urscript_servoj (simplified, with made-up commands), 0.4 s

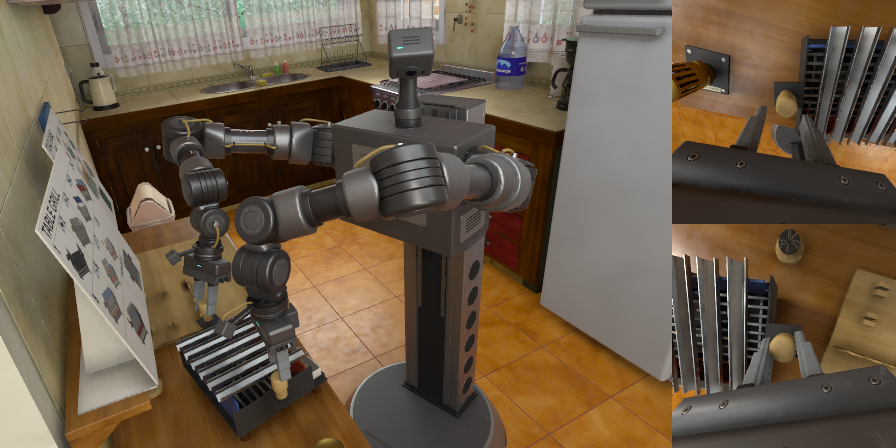R joints 105 37 -109 115 -69 -11 -23, 546 -231 133, 32 6 -94, 17 -98 0, 28. L joints 112 5 -119 80 -68 27 -36, 584 90 176, 0 0 -100, -34 -94 0, 44. Torso joints 682. Base. Camera 954 646 785, -62 -64 -45, -68 73 -8
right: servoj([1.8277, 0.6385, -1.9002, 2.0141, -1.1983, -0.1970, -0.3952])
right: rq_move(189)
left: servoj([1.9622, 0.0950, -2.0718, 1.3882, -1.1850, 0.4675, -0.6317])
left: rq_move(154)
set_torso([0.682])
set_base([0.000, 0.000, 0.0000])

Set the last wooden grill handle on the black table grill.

right: servoj([1.8286, 0.6368, -1.9003, 2.0138, -1.1996, -0.1979, -0.3940])
right: rq_move(254)
left: servoj([1.9538, 0.0761, -2.0780, 1.3555, -1.1805, 0.4696, -0.6407])
set_base([0.000, 0.000, -0.0004])
